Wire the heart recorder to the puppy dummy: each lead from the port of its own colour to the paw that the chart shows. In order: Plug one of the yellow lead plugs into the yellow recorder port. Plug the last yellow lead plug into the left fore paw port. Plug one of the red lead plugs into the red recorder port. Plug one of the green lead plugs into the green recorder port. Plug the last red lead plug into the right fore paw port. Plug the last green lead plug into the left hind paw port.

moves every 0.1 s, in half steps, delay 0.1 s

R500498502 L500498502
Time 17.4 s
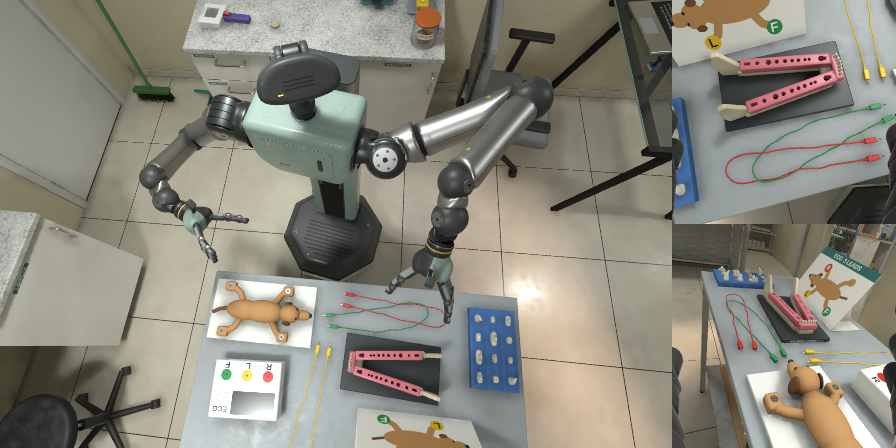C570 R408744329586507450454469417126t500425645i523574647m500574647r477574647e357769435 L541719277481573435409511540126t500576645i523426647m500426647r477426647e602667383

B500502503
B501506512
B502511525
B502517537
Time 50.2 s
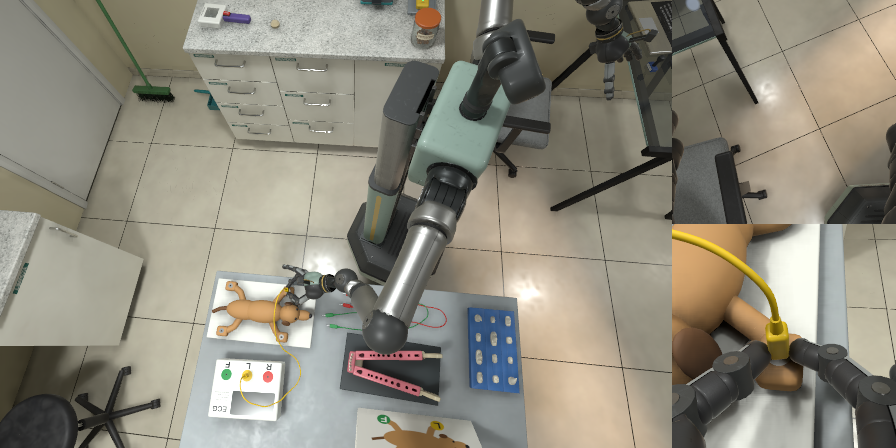C570 R445802298415552498496498600011t500482644i523577645m500511646r477577646e517700259 L706719442561573471447511416126t500576645i523426647m500426647r477426647e611667519

R496482498t500497500m500503500
R496476498
R494478496
R494482496t500499500i500509495m500503500r500509495
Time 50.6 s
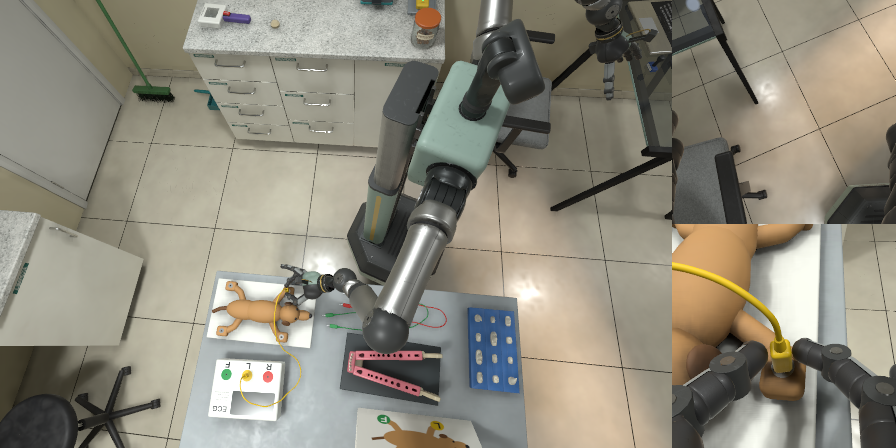C570 R443798298415552498496498600016t500480644i523577645m500513646r477577646e517695259 L706719442561573471447511416126t500576645i523426647m500426647r477426647e611667519

Ri500514492m500504500r500514492
Rt500501500i500513493r500515491
R500500500i500511494r500515490
Rt500501501i500511493r500512492
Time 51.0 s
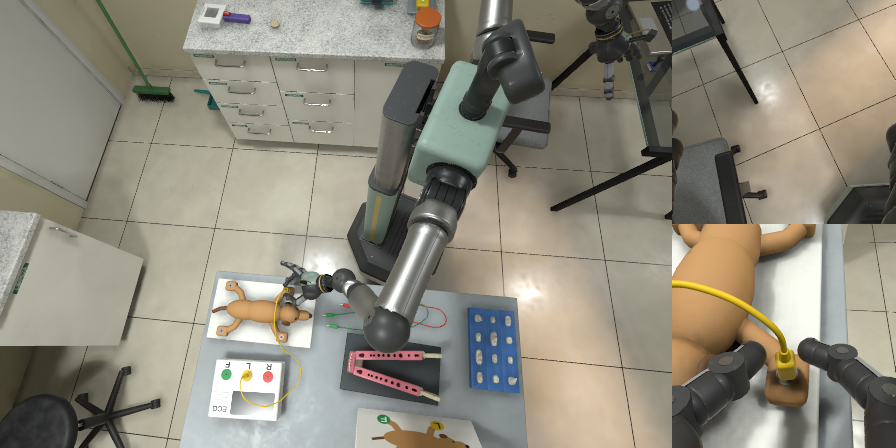C570 R443797297415552498497498600019t500480644i523592637m500517646r477593637e517693260 L706719442561573471447511416126t500576645i523426647m500426647r477426647e611667519

Rt500500501i500511492m500499500r500510492
Rt500503501m500495500
Rt500505500
Rt500505500m500495500
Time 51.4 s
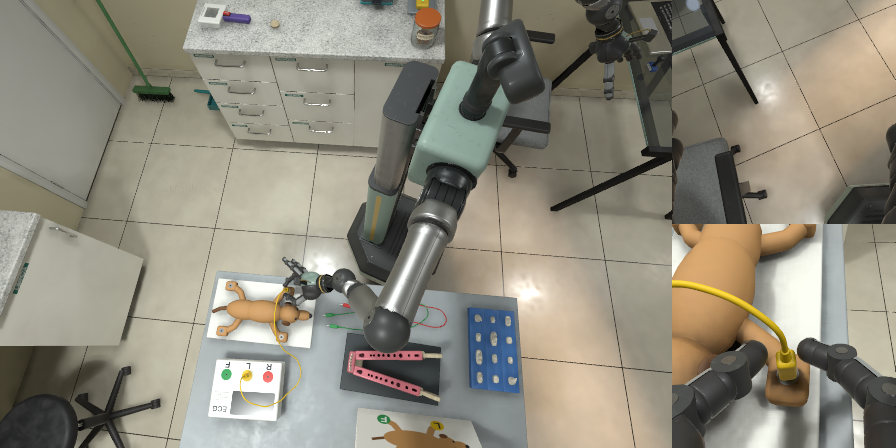C570 R443797297415552498496498600014t500482645i523602630m500514647r477602629e517693260 L706719442561573471447511416126t500576645i523426647m500426647r477426647e611667519

Rt500505500m500495500
Rt500505500m500501500
Rt500505500m500501500
Rt500507497i500499501m500488495r500498502
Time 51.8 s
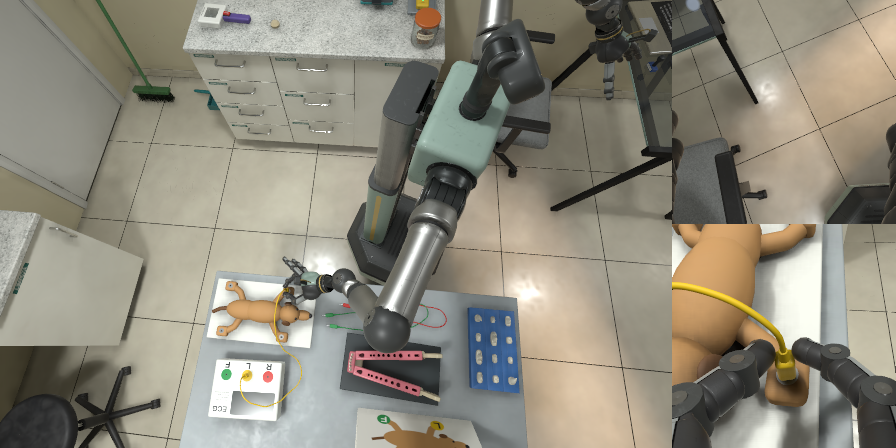C570 R443797297415552498496498600010t500487645i523602630m500514647r477602629e517693260 L706719442561573471447511416126t500576645i523426647m500426647r477426647e611667519

Rt500513493i500496503m500475488r500496503
Rt500519489i500493506m500466480r500494505
Ri500493505m500468481r500494505
R500508500t500520489i500494505m500468481r500494505
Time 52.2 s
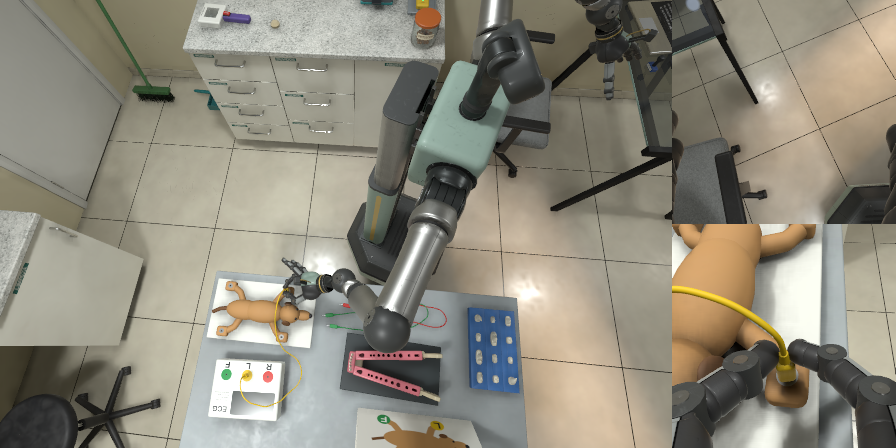C570 R443796298415552498496498600000t500490643i523597634m500507644r477597633e517693260 L706719443561573471447511416126t500576645i523426647m500426647r477426647e611667519

R500520500t500519490i500494505m500471482r500494505
R502528500i500493504r500493504
R502532498t500519490i500495504r500493504
Ri500495503r500493504
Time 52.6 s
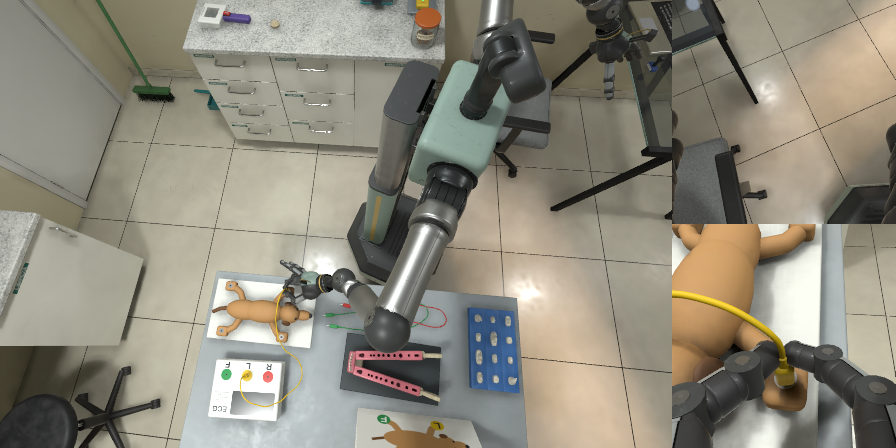C570 R442797298414550498496497600000t500490643i523589640m500506644r477589639e517696259 L707719443561573471447511416126t500576645i523426647m500426647r477426647e611667519

R504532498i500494503r500493504
Ri500496502r500494503
Ri500496502r500494503
R504530498i500496502r500495503
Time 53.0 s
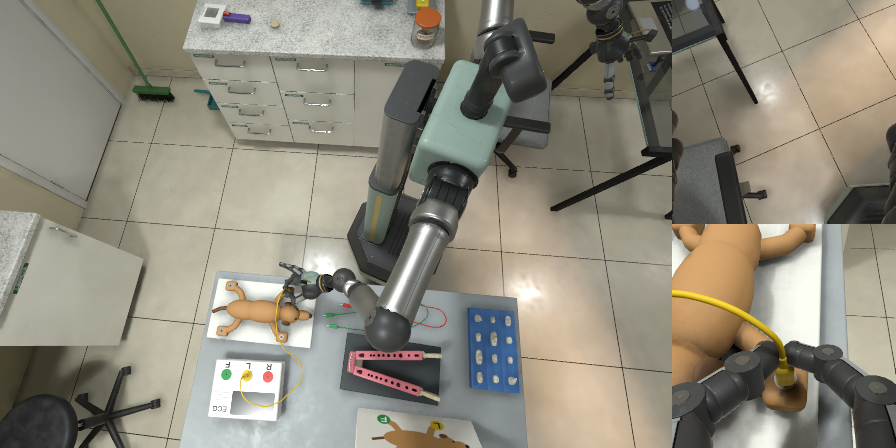C570 R442797298413550498496497600000t500490643i523584642m500506644r477582643e517696259 L707719443561573471447511416126t500576645i523426647m500426647r477426647e611667519

R502512500
R500496500e495478508
R498494502i500497501r500498501
R500494502
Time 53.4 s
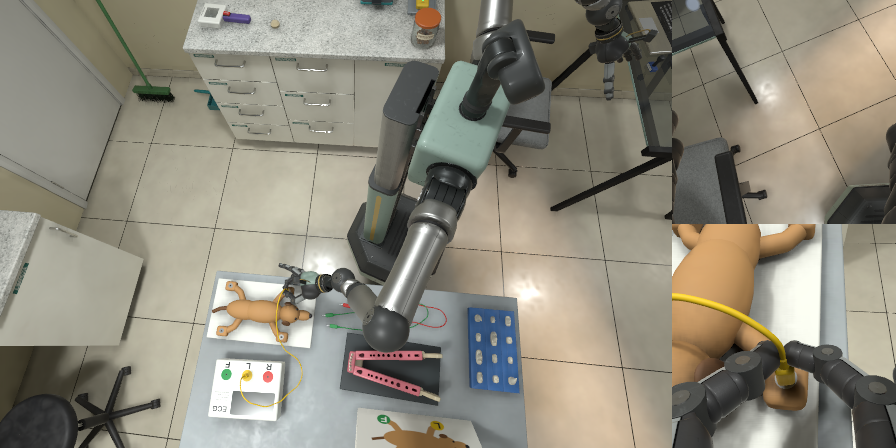C570 R442796298415552498496498600000t500493642i523580644m500502643r477579645e516693260 L705719442561573471447511416126t500576645i523426647m500426647r477426647e611667519

Rt500515493i500497501m500478487
Rt500517491m500475484
Rt500494503i500525484m500504504r500524484
R506500500t500491503i500525484m500513504
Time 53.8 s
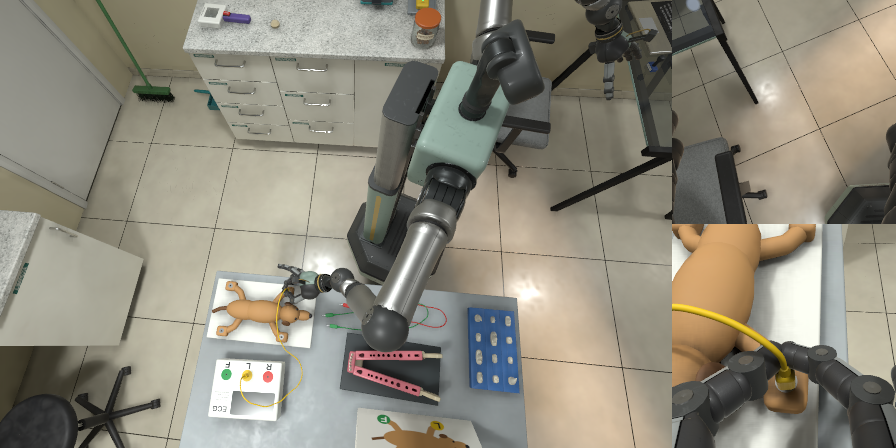C570 R442796298415552498496498600000t500491643i523582643m500504644r477582643e516692260 L706719442561573471447511416126t500576645i523426647m500426647r477426647e611667519

R510502499t500488502m500515502
R508502499t500487501m500517501r500508494
Rt500492500r500503498
R500500500t500496500m500504500
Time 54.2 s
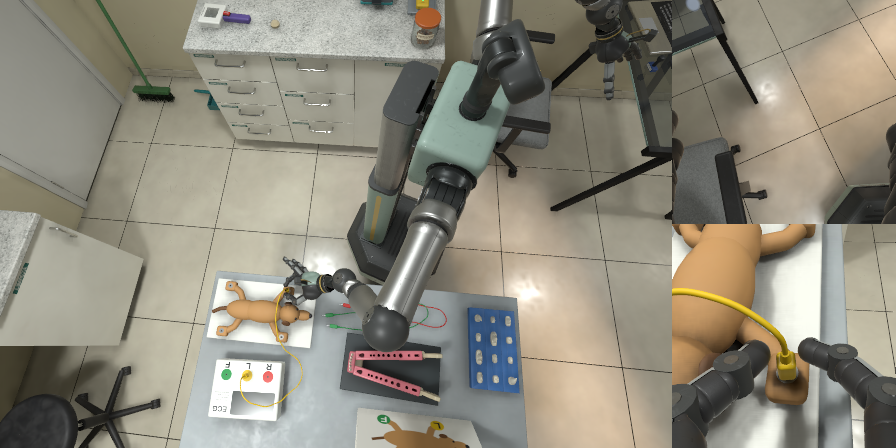C570 R444796297415552498497498600025t500479645i523602629m500521647r477603629e516692260 L706719442561573471447511416126t500576645i523426647m500426647r477426647e611667519

Rm500499500
hold
Rt500501500
hold
R512492501
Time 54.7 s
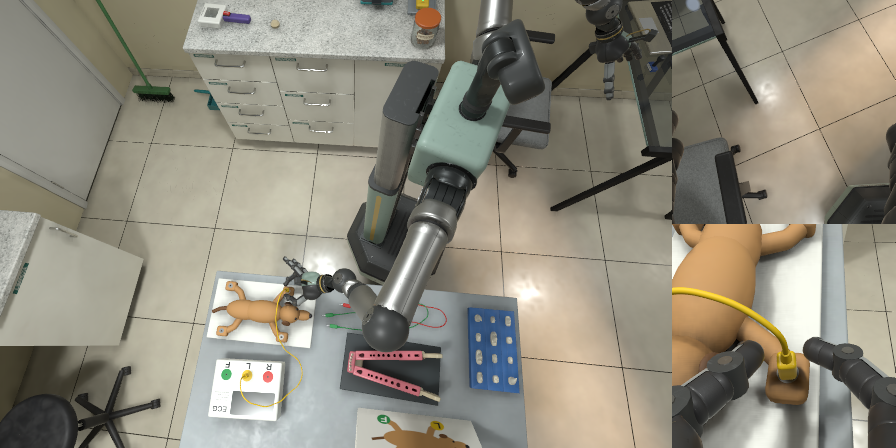C570 R444796297415552498496498600023t500479645i523603629m500520647r477602629e516693260 L706719442561573471447511416126t500576645i523426647m500426647r477426647e611667519

R532478502
R546466503
R550462503
R540470503
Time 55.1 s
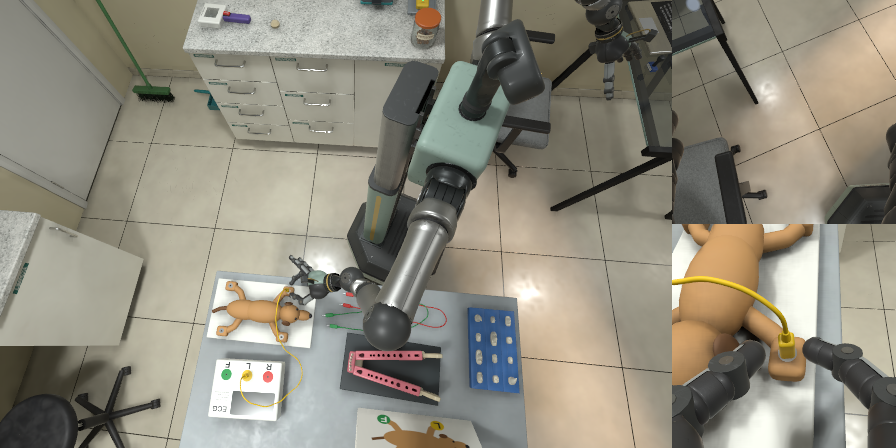C570 R452790298415552498497498600023t500479645i523603629m500519647r477602629e517686261 L706719442561573471447511416126t500576645i523426647m500426647r477426647e611667519

R518486501
hold
hold
hold
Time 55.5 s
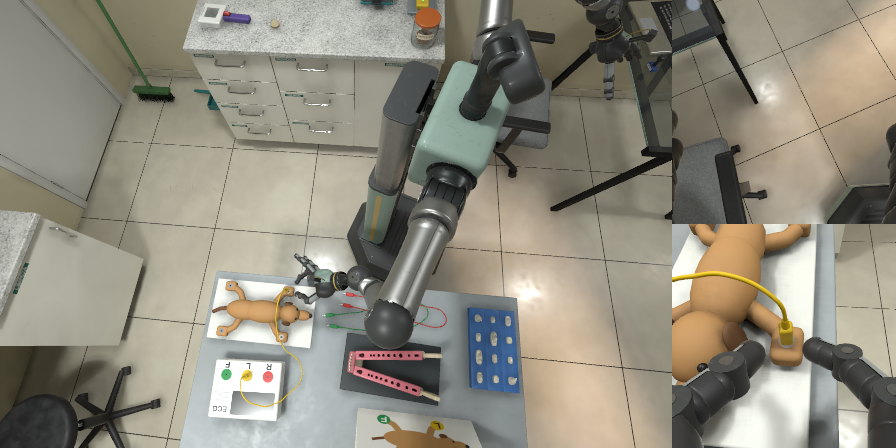C570 R455789298415552498497498600023t500479645i523603629m500519647r477602629e517685262 L706719442561573471447511416126t500576645i523426647m500426647r477426647e611667519

R500496500 L500496502
R500486500e498486502 L500488502e500488500
R500474500e498474500 L500474502e500472500
R500462502e500462500 L500462500e500460500
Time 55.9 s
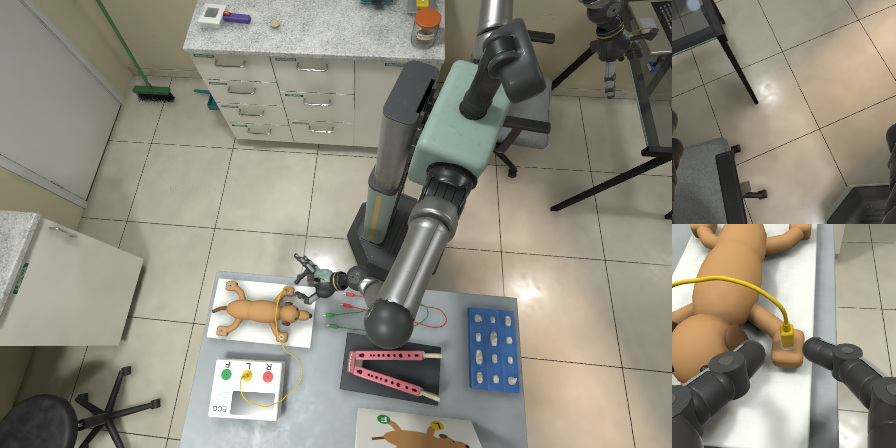C570 R455784297415552498497498600023t500479645i523603629m500519647r477602629e517682262 L706715443561573471447511416126t500576645i523426647m500426647r477426647e611664519

R498452502e502452502 L498452500e498458498
R498448500e502446504 L500448500e498458498
R500458500e500456502 L500458502e500462500
R502462502e500464500 L500464502e500462500
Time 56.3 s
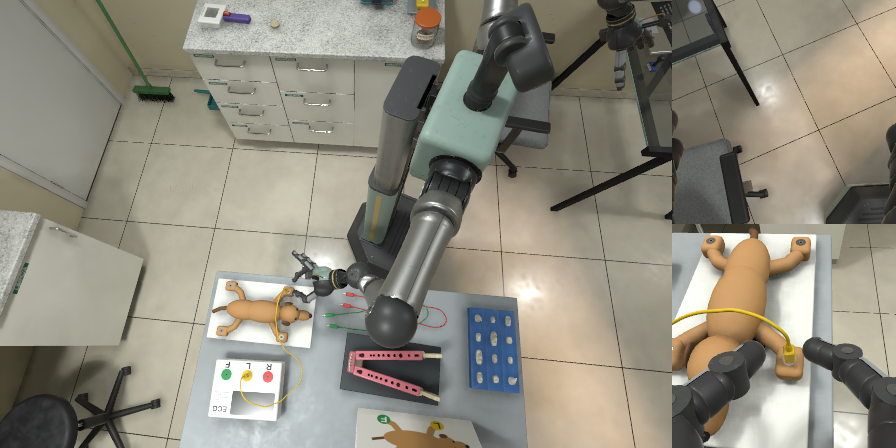C570 R455775297415552498497498600023t500479645i523603629m500519647r477602629e517671262 L706705443561573471447511416126t500576645i523426647m500426647r477426647e611655518

R500460502e500462500 L500460500e500460500
R500462500e500462498 L500462500e502460500
R500460500e500460500 L500460502e500460500
R500458502e500460500 L500458502e500460500
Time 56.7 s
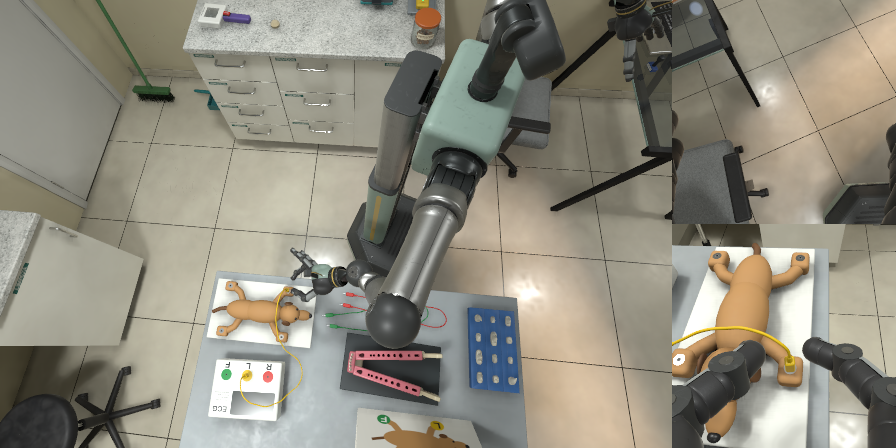C570 R455767297415552498497498600023t500479645i523603629m500519647r477602629e517663262 L706697442561573471447511416126t500576645i523426647m500426647r477426647e611646518

R500460502e500460500 L500460502e500460500
R500462502e500462500 L500462500e500462500
R500464500e500466500 L500464500e500464500
R500462500e500462500 L500462502e500462500
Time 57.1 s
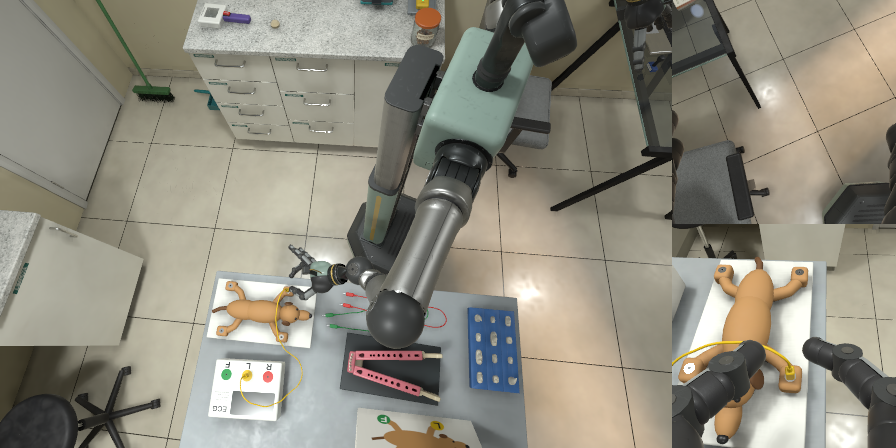C570 R455758298415552498497498600023t500479645i523603629m500519647r477602629e517654262 L706688442561573471447511416126t500576645i523426647m500426647r477426647e611638518

R500466500e500466498 L498466502e502464502
R498472502e498474496 L498472500e504464502
R498484502e498488496 L500484500e504478502
Le502492500
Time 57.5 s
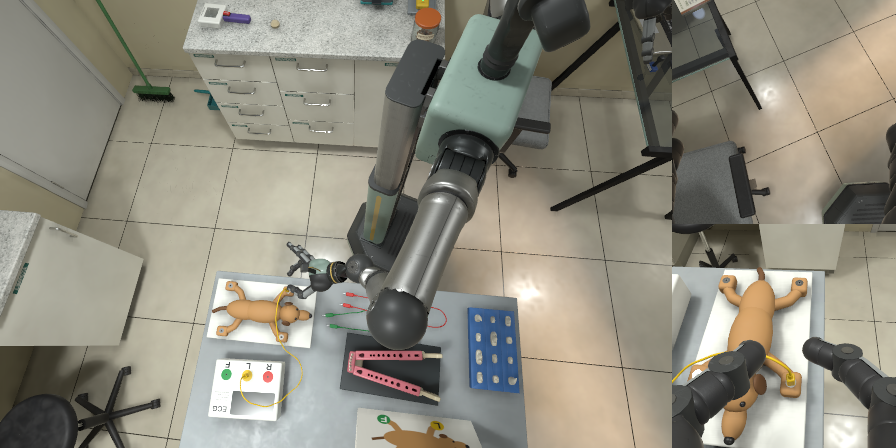C570 R455753298415552498497498600023t500479645i523603629m500519647r477602629e517649262 L706683442561573471447511416126t500576645i523426647m500426647r477426647e611631519

hold
R500498500
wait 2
B498499497
B493495488
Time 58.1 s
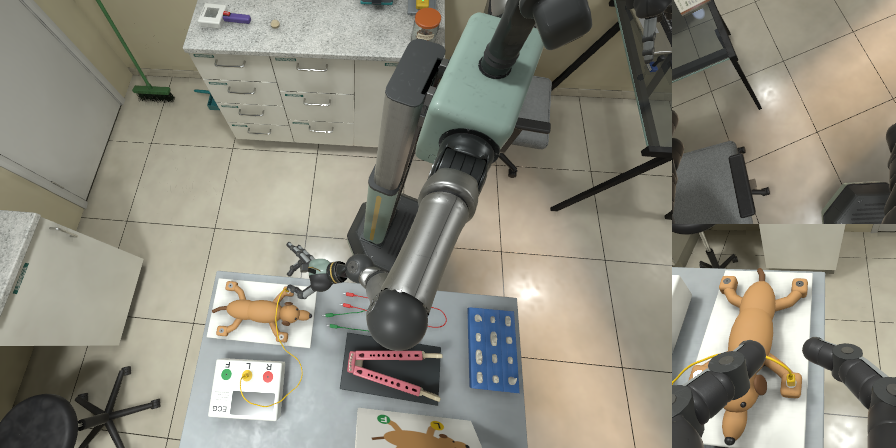C570 R455753298415552498497498600023t500479645i523603629m500519647r477602629e516649262 L706683442561573471447511416126t500576645i523426647m500426647r477426647e611631518

B487490476
B481485465
B474481455
B468477445
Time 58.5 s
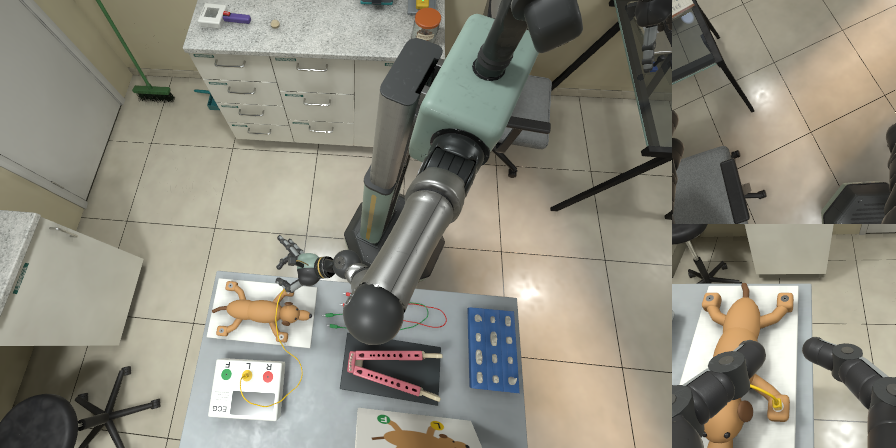C570 R436752308415552507507498600023t500479645i523603629m500519647r477602629e493649266 L701683426558574465438511422126t500576645i523426647m500426647r477426647e613631512

B464474437
B460472431
B457470425
L500500504 B455470422
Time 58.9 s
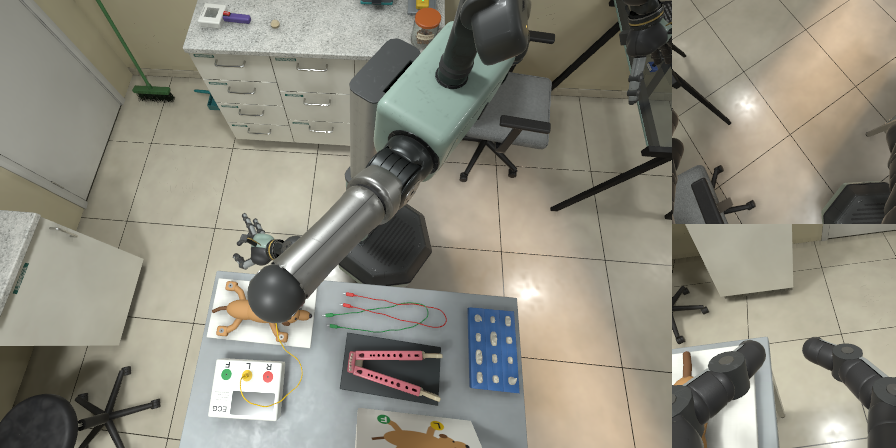C570 R404753330417552522524498597023t500479645i523603629m500519647r477602629e448649281 L686683400551574455426511434126t500576645i523426647m500426647r477426647e615631497

B456470422
B456470424
B458471427
B460472429
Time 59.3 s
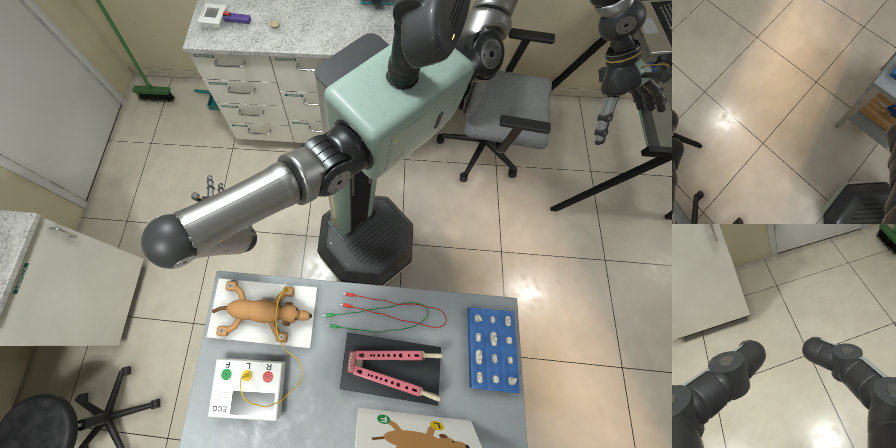C570 R366753372426552543549498587023t500479645i523603629m500519647r477602629e401649310 L656683367538573444411511456126t500576645i523426647m500426647r477426647e614631481

B465475438
B469478445
B475482455
B481486465
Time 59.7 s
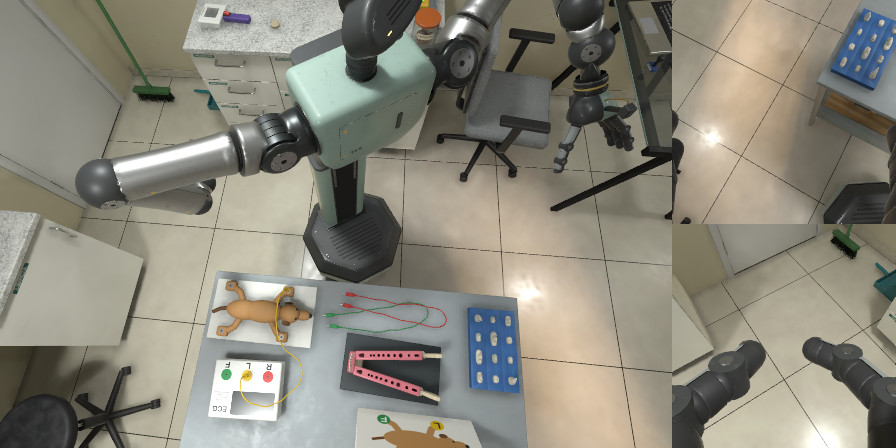C570 R349753401434552553561498579023t500479645i523603629m500519647r477602629e372649336 L635682352529573438405512470126t500576645i523426647m500426647r477426647e611631470

B487490477
B494495489
B498496493
B499492488
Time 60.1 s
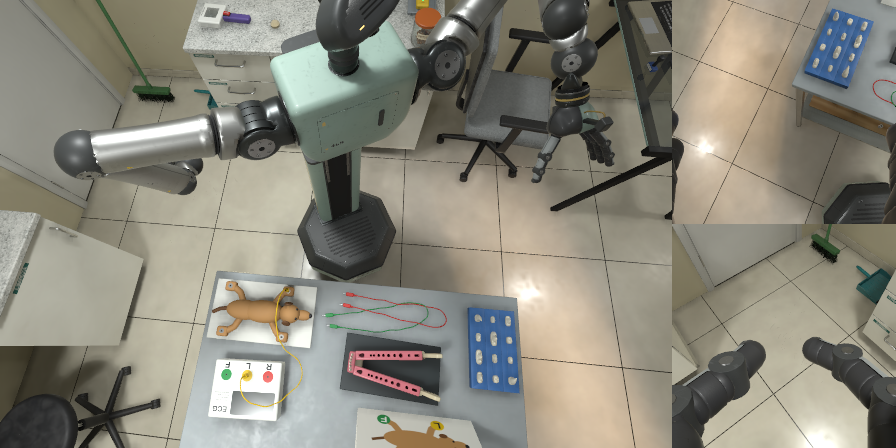C570 R344753414437552557566498575023t500479645i523603629m500519647r477602629e365649345 L626683346525573437404511476126t500576645i523426647m500426647r477426647e610631466

B498484476
B496475463
B494467453
B492461444
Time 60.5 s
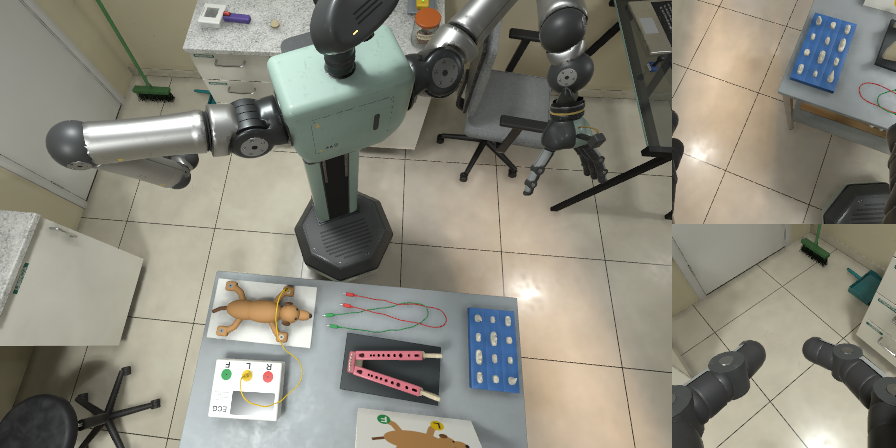C570 R339752424442552562572498569023t500479645i523603629m500519647r477602629e349649356 L615683333519573435402511484126t500576645i523426647m500426647r477426647e606631452

B491456436
B490452428
B490450426
B489449423
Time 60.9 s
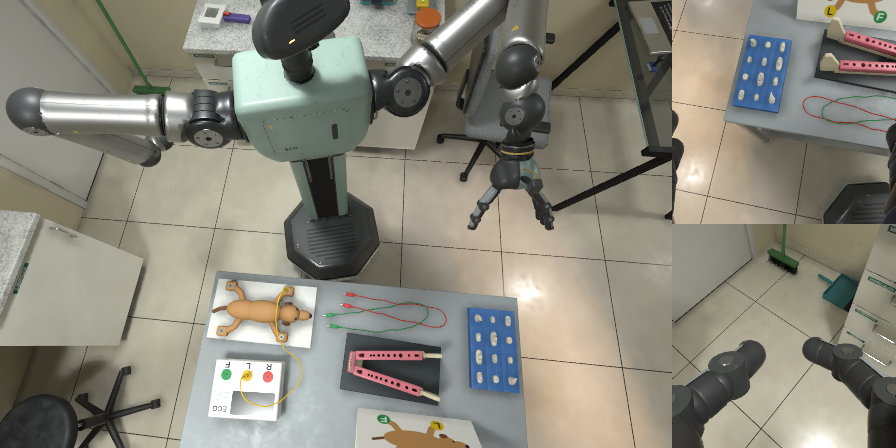C570 R324753452455552573584498554023t500479645i523603629m500519647r477602629e321649385 L576683309506573432401511504126t500576645i523426647m500426647r477426647e592631426

B488448421
B489449424
B490450426
B490453430
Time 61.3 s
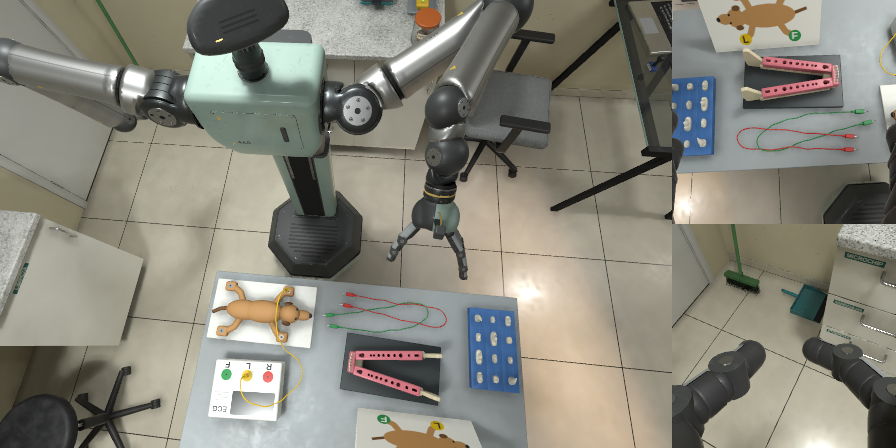C570 R316753488473552581594498533023t500479645i523603629m500519647r477602629e298649422 L528683290490573433404511526126t500576645i523426647m500426647r477426647e571631401

B491458437
B493464447
B494470455
B496478466
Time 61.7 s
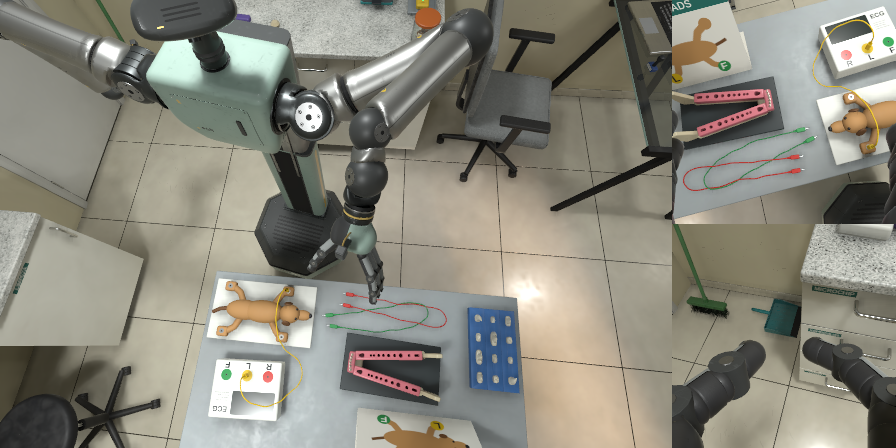C570 R315753517488552584599497515023t500479645i523603629m500519647r477602629e287649453 L488683284479573436411512543126t500576645i523426647m500426647r477426647e552631386

B498486478
B499493490
hold
hold
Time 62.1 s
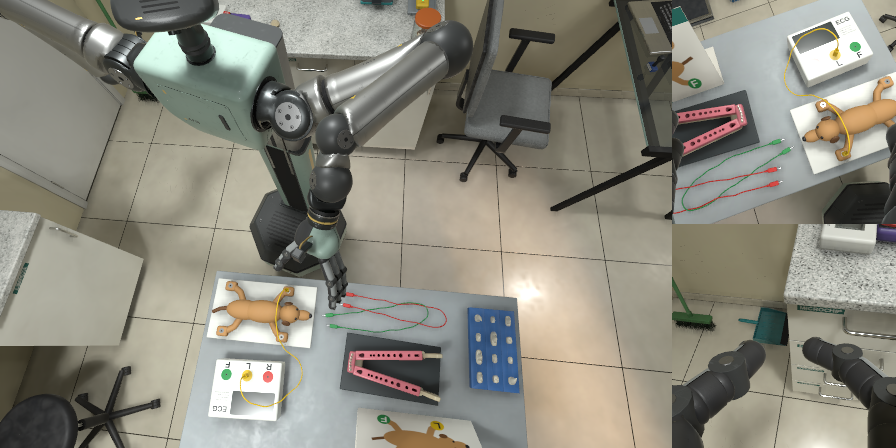C570 R317753526493552585600498510023t500479645i523603629m500519647r477602629e285649461 L477683284475573437413511548126t500576645i523426647m500426647r477426647e547631383

hold
hold
hold
Li500499500r500499500
